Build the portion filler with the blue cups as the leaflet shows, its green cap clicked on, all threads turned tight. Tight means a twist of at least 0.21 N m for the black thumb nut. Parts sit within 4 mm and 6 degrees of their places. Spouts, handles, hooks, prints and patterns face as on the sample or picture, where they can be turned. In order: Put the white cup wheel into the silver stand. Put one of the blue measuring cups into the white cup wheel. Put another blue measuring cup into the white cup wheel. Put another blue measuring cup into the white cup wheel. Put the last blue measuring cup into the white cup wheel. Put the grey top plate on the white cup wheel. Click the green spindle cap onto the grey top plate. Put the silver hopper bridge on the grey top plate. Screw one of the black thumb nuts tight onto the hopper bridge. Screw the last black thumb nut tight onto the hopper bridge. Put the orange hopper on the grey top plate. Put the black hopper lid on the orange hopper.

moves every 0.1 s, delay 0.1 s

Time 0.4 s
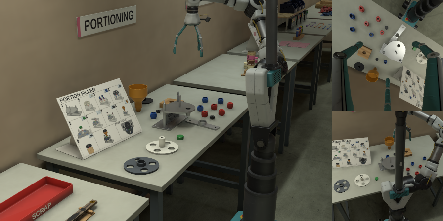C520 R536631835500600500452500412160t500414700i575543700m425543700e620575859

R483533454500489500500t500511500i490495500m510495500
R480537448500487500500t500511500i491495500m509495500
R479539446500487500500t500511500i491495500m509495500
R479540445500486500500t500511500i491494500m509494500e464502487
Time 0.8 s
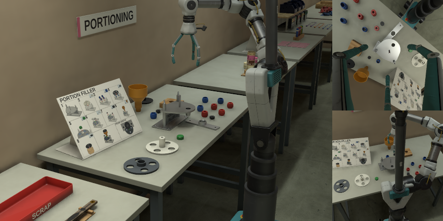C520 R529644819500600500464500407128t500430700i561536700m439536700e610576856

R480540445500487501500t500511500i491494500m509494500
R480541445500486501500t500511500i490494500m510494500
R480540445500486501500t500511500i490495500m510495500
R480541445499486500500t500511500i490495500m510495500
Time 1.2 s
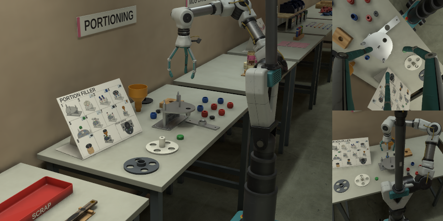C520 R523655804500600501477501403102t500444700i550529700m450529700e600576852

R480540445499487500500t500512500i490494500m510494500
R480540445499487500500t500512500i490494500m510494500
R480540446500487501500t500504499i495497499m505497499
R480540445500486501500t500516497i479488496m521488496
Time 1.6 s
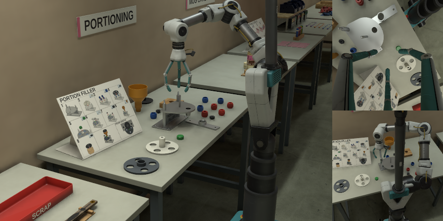C520 R517669787501600500492500400072t500459700i537521700m463522700e585579844

R480541445500486501500t500502500i497498500m503498500
R479540445500486500500t500510499i488493498m512493498
R479541445500486500500t500493502i508504502m492504502e458522462
R479540446499487500500t500494501
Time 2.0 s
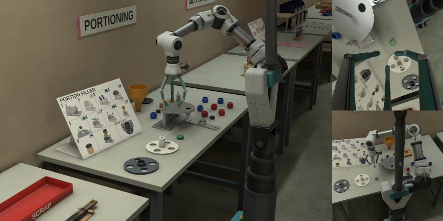C520 R510682770501600501507501400046t500469698i525514698m475514698e570585833

R480541446499487501500
R481542446499487501500m498502500
R482541449500487501500
R483540452500487501500
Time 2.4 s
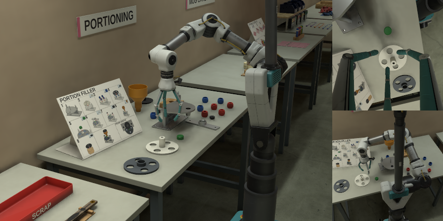C520 R503696753501600500522500402065t500461700i534519700m467519700e557593820

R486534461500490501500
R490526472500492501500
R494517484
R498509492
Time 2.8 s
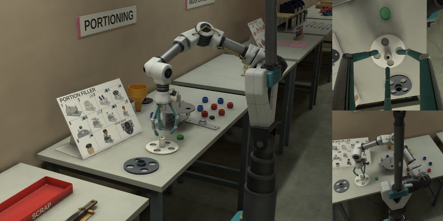C520 R499706741500600501533500406065t500461700i534519700m467520700e549602808

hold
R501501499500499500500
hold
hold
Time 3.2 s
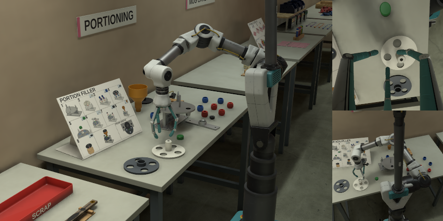C520 R498708740500600500535500406065t500461700i534519700m467520700e548604807

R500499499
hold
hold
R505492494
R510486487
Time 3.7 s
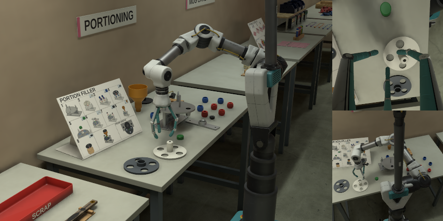C520 R498708740500600500535500406065t500461700i534519700m467520700e548604807

R519487475
R525493465
R524502467
R518508474
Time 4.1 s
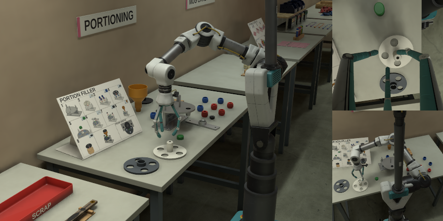C520 R503705734500600500535500406065t500461700i534519700m467520700e549601803

R510508486
R505506493499500500500
hold
hold
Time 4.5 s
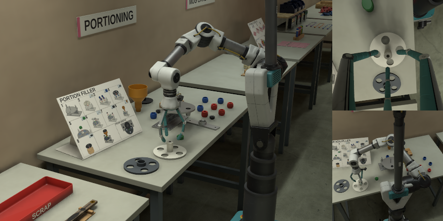C520 R507707727500600501535500406065t500461700i534519700m467520700e548602799

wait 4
R501499499
hold
hold
R502506499t500505500i495498500m504497500
R502513500
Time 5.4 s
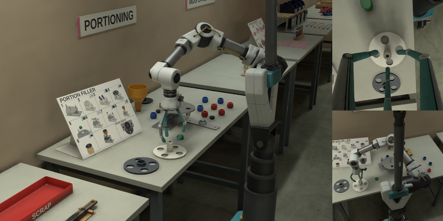C520 R507708727500600500535500406065t500461700i533519700m467519700e548602800

R502521500501500500500t500505500i495498500m504497500
R501523500t500505500i495497500m505498500
R500520500t500505500i495497500m505498500
R500515499t500506500i495497500m505497500
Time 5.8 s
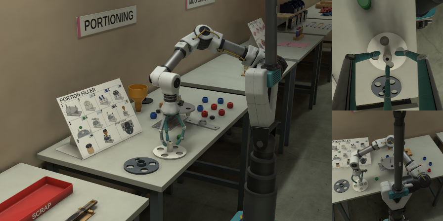C520 R507714727500600500535500406049t500469700i526515700m473516700e547604799

Rt500506500i495497500m504497500
Rt500506500i495497500m504497500
Rt500506500i495497500m504497500
R501500500t500506500i495497500m505498500
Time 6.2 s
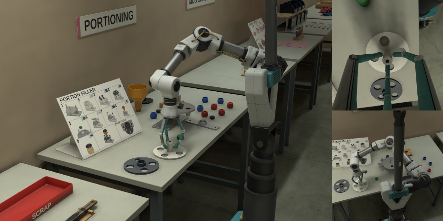C520 R507717727500600500535500406035t500477700i520512700m479512700e546606798

Rt500506500i495497500m505498500
Rt500501500i495497500m505498500
Ri500499500m504497500
Rt500511496i487492495m512493496
Rt500522492i475486489m523487490
Rt500522492i474485488m524486489
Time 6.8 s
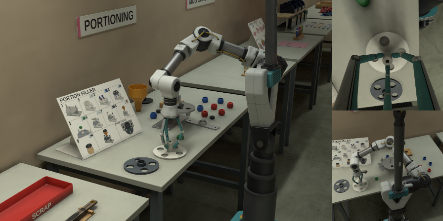C520 R507717727500600500535500406024t500481699i516509700m484509700e546606798

Rt500520493i475485489
Ri476484489
R501493499500499500500
R501484500500497500500
R502471504500492501500
R503458512500485501500
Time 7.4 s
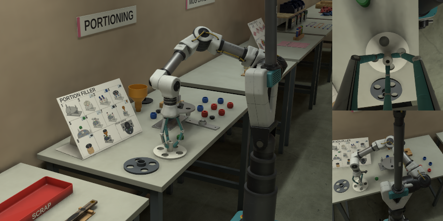C520 R507716727500600500535500406023t500482699i515509699m484509699e546606798

R505451521500480500500t500521493i474484488m525485489
R506450532500477500500t500524492i470482486m528483487
R507454540500476500500t500526490i467480483m531481484
R508460545500475500500t500527490i466479483m533480483
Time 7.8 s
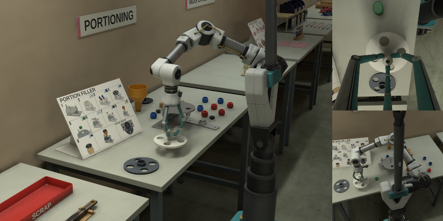C520 R508702733500600500552500415023t500482699i515509699m485509699e550599806

R509464549500475500500
R509468552501475499500
R508471554501476500500
R509474554501476500500e526496547
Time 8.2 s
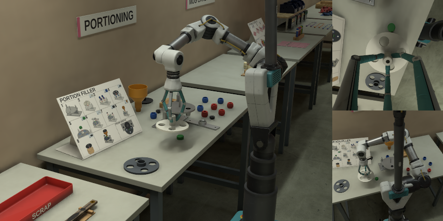C520 R511689750499600500576501435023t500483699i515509699m485509699e559595826

R509475554500476500500e528497546
R509475554500475499500
R509475555501475499500
R509476555501475500500
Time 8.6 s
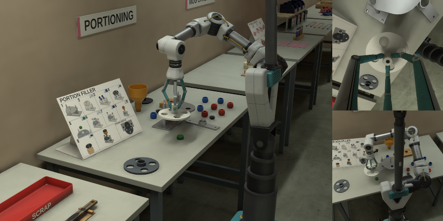C520 R513683766499600500589501454023t500483699i515509699m485509699e566594837

R509476554501476500500
R509476554501476500500
R509476554501475499500
R509477555501475499500
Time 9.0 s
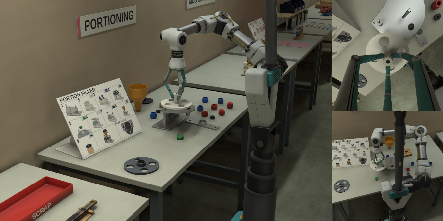C520 R516675784499600500598501480023t500483699i515509699m485509699e576595850

R509480555500475500500e533508531
R509483556500476500500
R509490555500476500500
R509501552501476500500
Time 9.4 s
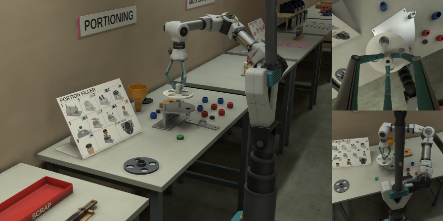C520 R519668805499600499599501511023t500483699i515509699m485509699e589598863

R507511542501479500500
R504516526501484500500
R502515512501490500500
R501510502
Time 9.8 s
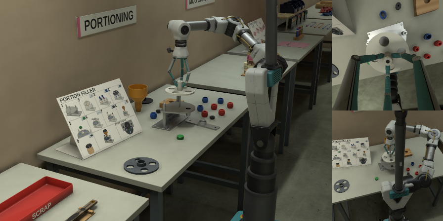C520 R521672818499600499594501533023t500483699i515509699m485509699e594604869

hold
R501501498
hold
hold
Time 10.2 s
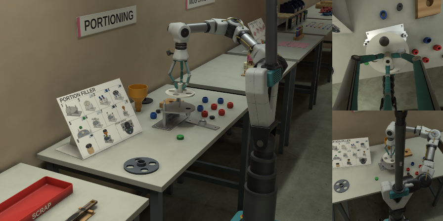C520 R521674819499600500593501536023t500483699i515509699m485509699e594604869

hold
hold
hold
R500498498
hold
R500498497
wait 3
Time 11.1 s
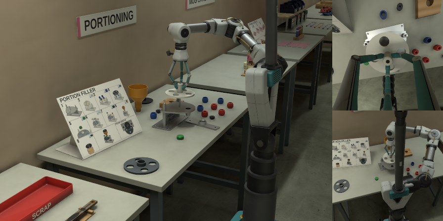C520 R521674819499600500594501535023t500483699i515509699m485509699e594605869

hold
R500499499500501499500t500526491i466478482m534480482
R499500499501502499500
R499502499501502498500
R499504499
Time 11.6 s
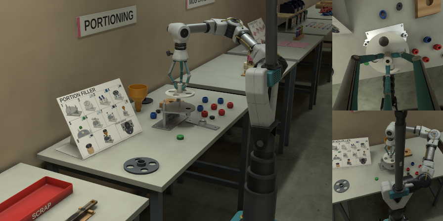C520 R521674819500600500594500534023t500482699i516508699m486510699e594605869

R500505499i465480482m532479483
R501506499
R501506499
R501506498
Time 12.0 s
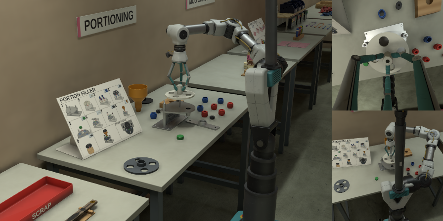C520 R520677819501600501594498534023t500482699i516508699m486509699e593605868

R500505498
R500505498
R500505499
R501506498
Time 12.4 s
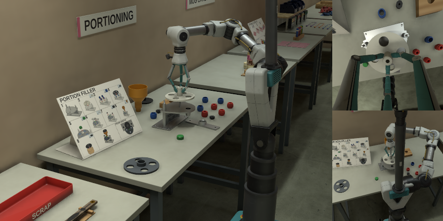C520 R520679819501600501594499534023t500482699i516508699m486509699e593606869

R501506498i464481482m531479483e502500501
R501506498e502500501
R500505498e502502502
R500506499
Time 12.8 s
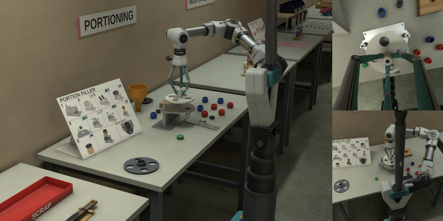C520 R520681819501600501594499534023t500482699i515509699m485509699e593606869

R500506499
R501506498
R501506498t501526491i466479482m533480483
R501506498
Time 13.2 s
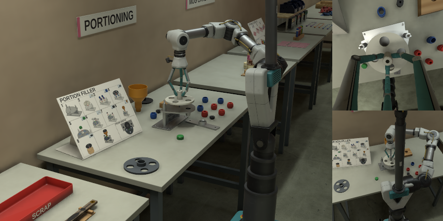C520 R520684819501600501594499534023t500482699i515509699m484509699e592608869

R500506498
R500506498
R500505498
R500505498
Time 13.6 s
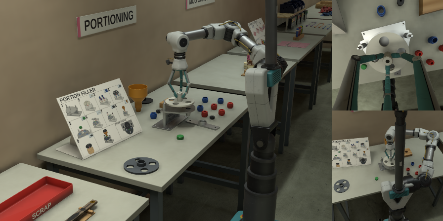C520 R520686819501600501594498534023t500482699i515509699m485509699e592609869

R500506499
R500506499
R500506499
R500506498
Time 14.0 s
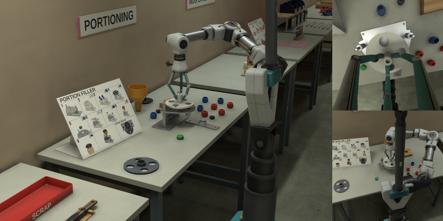C520 R520689819501600501594499534023t500482699i515509699m485509699e592610870

R501506498
R501506498
R500506498
R500506499
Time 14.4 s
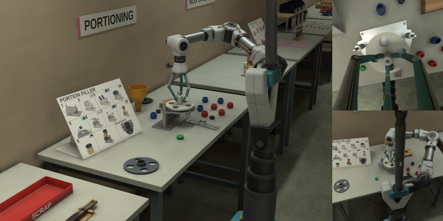C520 R521691819501600501594499534023t500482699i515509699m485509699e591611870

R500505499
hold
hold
hold
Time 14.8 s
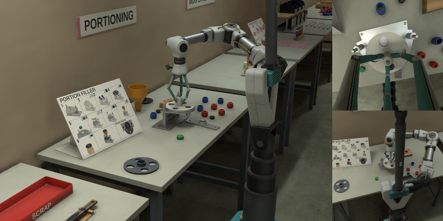C520 R520693819501600501594499534023t500482699i515509699m485509699e591612870

Rt500513496i482489493m517489493
R501499498t500501500i500500501m500500501
Rt500499500i501500500m499500500
Rt500499500i501501500m499501500
Rt500498499i501501499m499501499
Rt500498500i501501500m498501500
Rt500495500i505503500m496502500
R500498499i504502500
Rt500499500i501501499m499500500
